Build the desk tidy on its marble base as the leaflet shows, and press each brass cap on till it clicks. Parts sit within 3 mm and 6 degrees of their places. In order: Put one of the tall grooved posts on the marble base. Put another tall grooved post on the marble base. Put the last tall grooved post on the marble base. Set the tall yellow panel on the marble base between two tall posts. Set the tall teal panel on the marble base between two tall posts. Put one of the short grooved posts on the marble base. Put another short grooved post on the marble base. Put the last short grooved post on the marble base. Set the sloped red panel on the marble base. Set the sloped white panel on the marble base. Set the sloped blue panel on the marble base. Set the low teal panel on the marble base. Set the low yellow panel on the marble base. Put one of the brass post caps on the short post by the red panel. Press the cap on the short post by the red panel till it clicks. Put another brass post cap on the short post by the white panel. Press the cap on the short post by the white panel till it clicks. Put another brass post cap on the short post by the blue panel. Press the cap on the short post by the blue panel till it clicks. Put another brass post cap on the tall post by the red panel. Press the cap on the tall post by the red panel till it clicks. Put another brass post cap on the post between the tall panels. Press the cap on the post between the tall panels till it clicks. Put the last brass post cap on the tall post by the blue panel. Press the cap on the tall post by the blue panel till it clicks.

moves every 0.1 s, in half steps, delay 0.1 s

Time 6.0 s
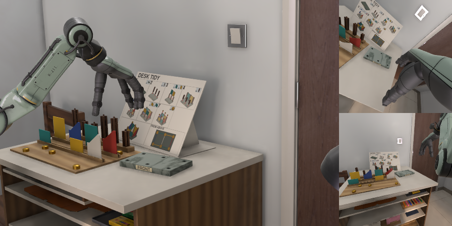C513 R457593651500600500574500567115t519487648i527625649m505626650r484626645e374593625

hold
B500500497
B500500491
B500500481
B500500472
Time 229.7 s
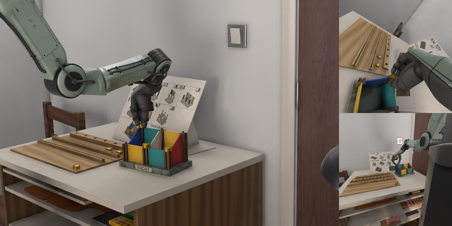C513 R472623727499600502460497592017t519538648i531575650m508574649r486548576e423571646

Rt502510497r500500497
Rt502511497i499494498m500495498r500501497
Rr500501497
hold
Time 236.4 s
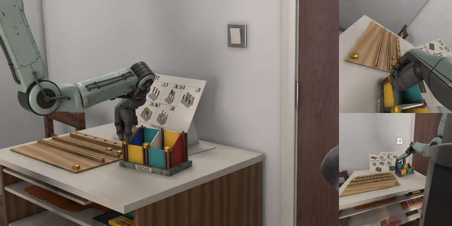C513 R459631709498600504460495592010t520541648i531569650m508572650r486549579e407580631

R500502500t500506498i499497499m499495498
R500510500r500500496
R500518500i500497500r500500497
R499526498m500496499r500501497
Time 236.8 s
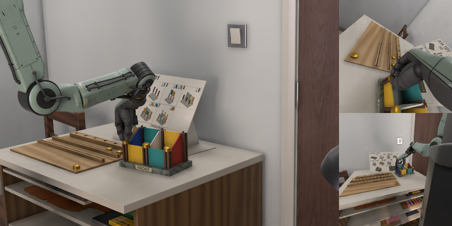C513 R459631709499600505460495592007t520543648i530568649m508571650r486549576e407580631

R499534498
R499542498
R498548499
Rr500500501
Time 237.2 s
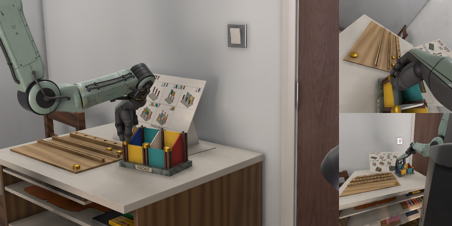C513 R459632709499600506460494592007t520543648i530568649m508570650r486550574e407580631

R497548497
hold
hold
R498522499t500502500i500499500m500498500
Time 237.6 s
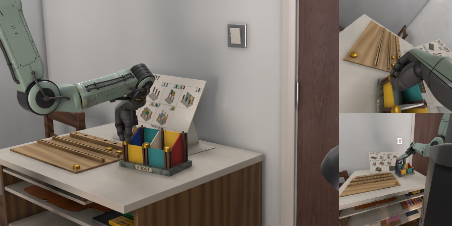C513 R459632710499600506460494592007t520543647i530568649m508570649r486550574e407580631

R498500499t501500500i500500501m500499500
R498490501t500499500i500501500m500501500
R495482505498498501500t500499500
R488474518500494500500t500499500i500502500m500502500
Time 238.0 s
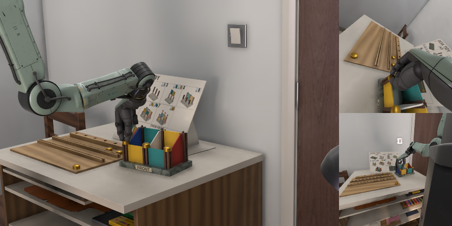C513 R459631709498600504460496592008t520542648i530568650m508570650r486550574e407580631

R481472535500490500500t500494500i500507500m500505500r500499502
R471478558498486499500t499490501i500511500m500509500r500499504
R466486578498484499500
R461500588498480501500r500500503
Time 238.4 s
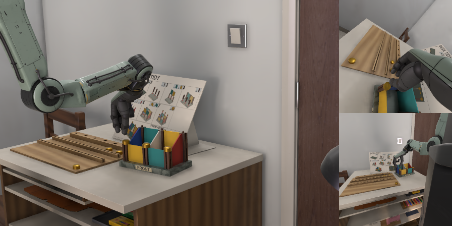C513 R455625717499600503454497589019t520537648i530575650m508576650r486549576e409579636

R456516587498478501500
R457532583499478498500
R461542575501480498500
R467552568499482498500
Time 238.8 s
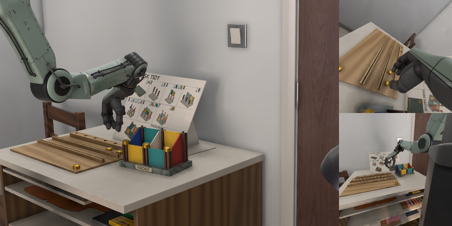C513 R446629736499600501440499580029t519532649i530580650m508580650r486549579e413574649

R471558560500484500500
R479554543502488499500
R487544527502492499500
R494530510
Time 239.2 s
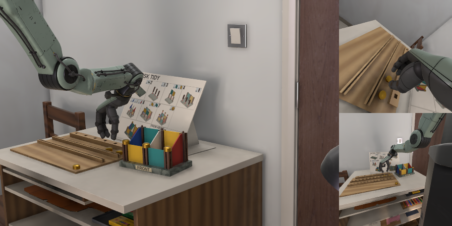C513 R439640749500600499431500572029t519532649i530580650m508580650r486549579e416567661

R499516502
R499510498
R500504500
hold
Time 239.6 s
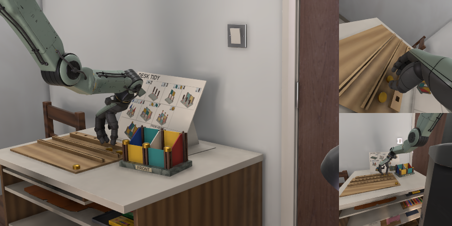C513 R438645750500600500430500571029t519532649i530580650m508580650r486549579e417565664

hold
hold
R500508500
R502518499
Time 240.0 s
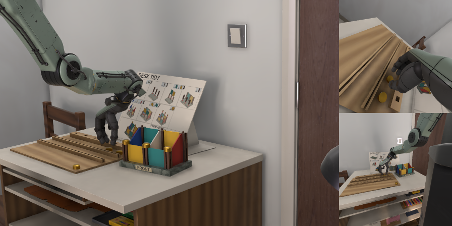C513 R439645750500600500430500571029t519532649i530580650m508580650r486549579e417566663

R502526499
R500528500t500503500m500498500
R500522500t500506500i500496500m500495500
R500514500
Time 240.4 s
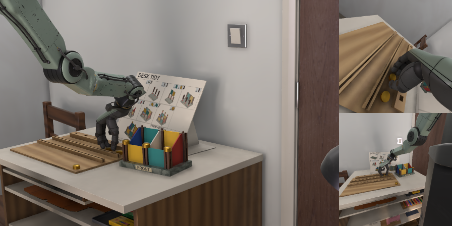C513 R439651750500600500430500571027t519533649i530580650m508580650r486549579e419564665

R500506500t500505500i500496500m500495500
Rt500505500i500496500m500495500
Rt500502500i500496500m500495500
R500506500500500500500t500504499i500499500m500499499
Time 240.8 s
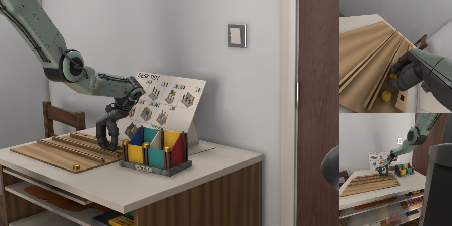C513 R439651750500600500430500571019t519536649i531576650m508574650r486549579e419563666

Rt501511497i499497499m500497498r500500498
Rt501518495i499494498m500494497r500500496
Rt501519494i499493498m500492497
Rt501519494i499492497r500500497
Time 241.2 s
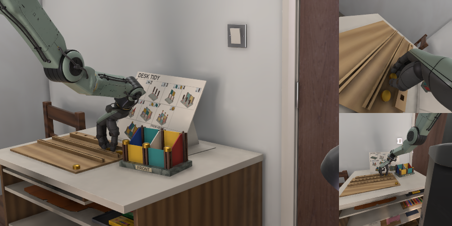C513 R439651750500600500430500572017t520538649i531575650m508573650r486549577e419563666

R498504499i499491497m500491496r500500497
R498496499r500500497
R498484499m500491497r500501497
R503464497500502500500r500501497
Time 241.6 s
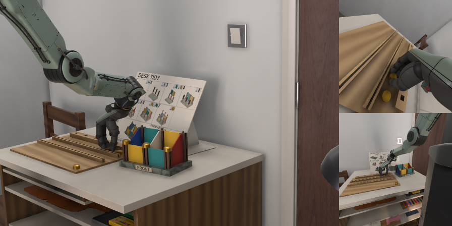C513 R439651750500600500430500571016t520539649i531575650m508573650r486549573e419564666

R510446491500504500500
R522434483500508500500r500501497
R532432474500514500500
R547434468500520500500
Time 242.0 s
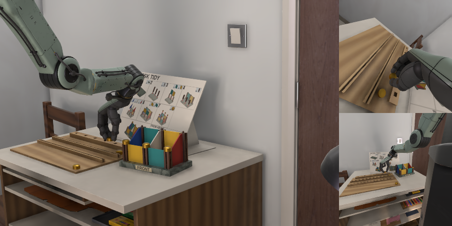C513 R442638748501600500434500575016t520539649i531575650m508573650r486550569e417567661

R556438461500522500500m499491496r500501498
R564436455499526502500
R567436450498528501500
R567438450500526500500
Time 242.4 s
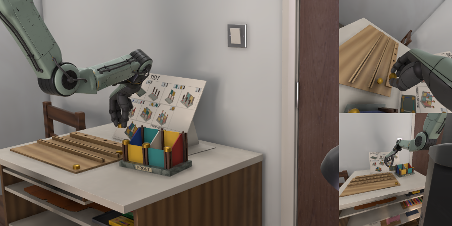C513 R455624739500600501448500586016t520539649i531575650m508573650r486551567e417571653

R565442452500526500500
R566448454498526501500
R568458454498526501500
R573470448498526501500
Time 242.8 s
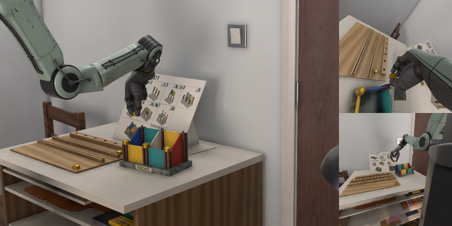C513 R467613730500600501464499593016t520539649i531575650m508573650r486551567e420572647

R578484445498528499500
R579498442499526498500
R579508442500526500500
R580514444500526500500
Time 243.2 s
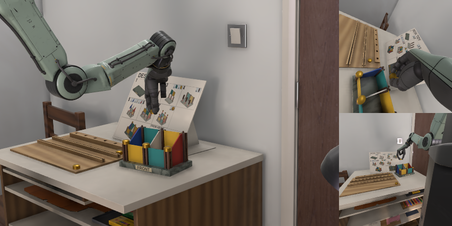C513 R486610716500600501486499599016t520539649i531575650m508573650r486551567e424572642

R578518447499526498500
R571524449499524498500
R560528456499520498500
R545528468499514498500
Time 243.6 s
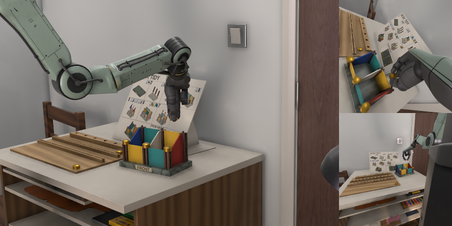C513 R503614705500600501505499600016t520539649i531575650m508573650r486551567e429571638

R528524480499510498500
R514518490
R503514497
R500508500
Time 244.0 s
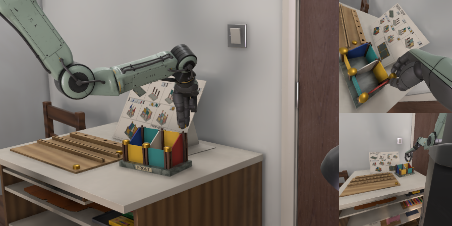C513 R508619701500600500511499599016t520539649i531575650m508573650r486551567e431570636

hold
hold
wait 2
R499504498
R501508496498500499500
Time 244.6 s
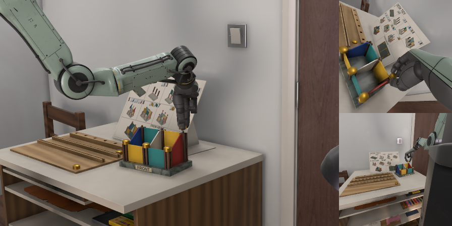C513 R508620701501600500511500599016t520539649i531575650m508573650r486551567e431570636

R501510496
R500510500
R500506500
hold
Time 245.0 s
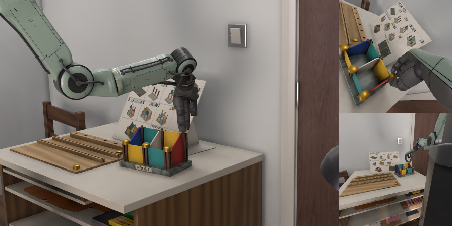C513 R508622700501600499511501599016t520539649i531575650m508573650r486551567e431570636

hold
hold
R500500500
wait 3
R500502500
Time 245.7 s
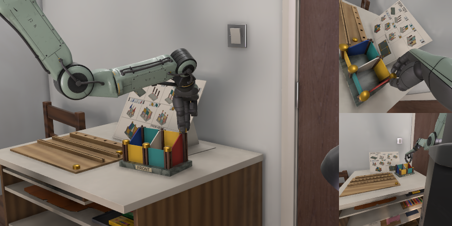C513 R509622700501600499511501599016t520539649i531575650m508573650r486551567e431570636

R500504500t500513496i498493498m500494497
Rt500504499i499498499m500498499
Rt500499500i500501500m500501500
hold
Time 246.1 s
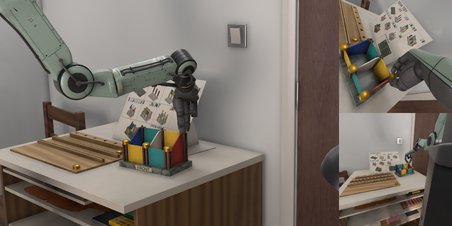C513 R509623700501600499511501599017t520538649i531575650m508574650r486551567e431570636

Ri500501500m500501500
Rt500500499i500501500m500501500
Rt500498500i500503500m500502500
Rm500502500
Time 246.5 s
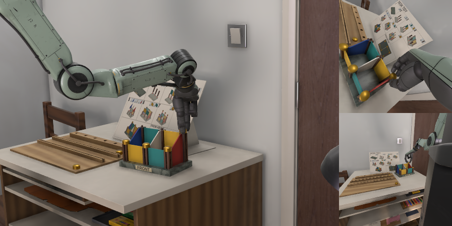C513 R509623700501600499511501599021t520536648i531578650m508576650r486551567e431570636

Rt500501500i500499500m500498500r500497513
R499492498t500503500i500496500
R499486498t500505500i500494500m500496500
R499488498m500495500
Rt500504500i500495500m500495500
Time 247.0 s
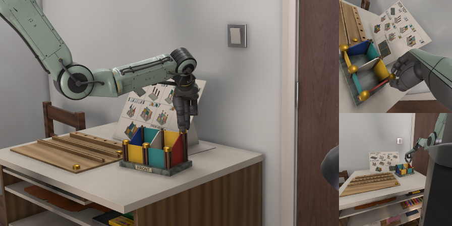C513 R508621700502600499511500599017t520538649i531575650m508574650r486548579e431570635

Rt500504500i500495500
Rt500502499i499500500m500498499
Rt500507498i499498499m500496498r500500497
R500502500t500507497r500500496
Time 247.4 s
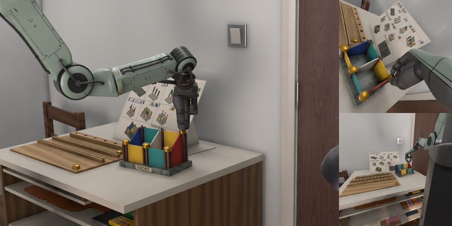C513 R508621700501600499511500599009t520542649i531570650m508570650r486548580e431570635

R500510500t500503499i500499500m500498499
R500518500t500501500m500498499r500500496
R498526499t500502500
R498534499t501500500r500500497
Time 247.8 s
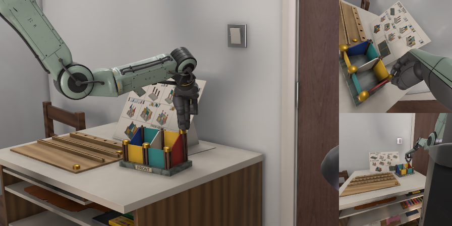C513 R509621700502600500511500599004t520546647i530570649m508569649r486548576e431570636

R497540497t500499500m500498499r500501498
R495546497
R495548497r500501500
Rr500500501
